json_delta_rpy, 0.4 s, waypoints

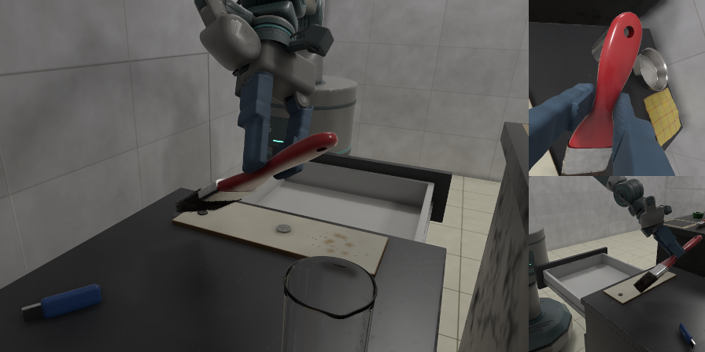R 793 421 154, 61 38 -70, 78 -44 44, 27. Camera 1120 661 293, -76 -54 -36, -59 81 3

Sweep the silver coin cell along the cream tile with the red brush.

{"arm": {"position": {"x": -10.2, "y": -20.1, "z": 40.0}, "rotation": {"roll": 20.1, "pitch": -5.8, "yaw": -18.9}, "grip": 0.13}}
